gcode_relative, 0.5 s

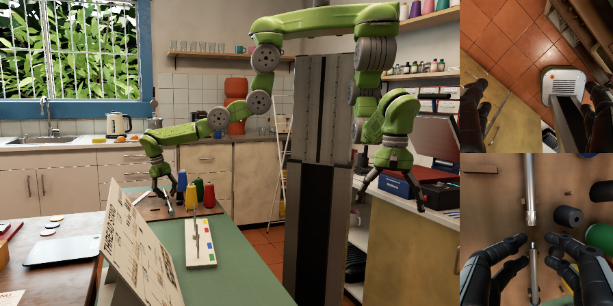R 245 -581 54, -18 17 -97, -70 67 25, 22, tips 18 -19 147, 18 19 147, -18 19 147, -18 -19 147. L 358 287 208, 0 0 -100, 0 -100 0, 126, tips 18 74 147, 18 -74 147, -18 -74 147, -18 74 147. Base. Camera 1263 288 484, -86 -47 -18, -48 88 1

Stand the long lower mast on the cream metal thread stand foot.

T1 G91 G1 X-0.1 Y-0.5 Z-21.6 A0.0 B0.0 C0.0 S22.1
T2 G91 G1 X0.1 Y-0.4 Z0.1
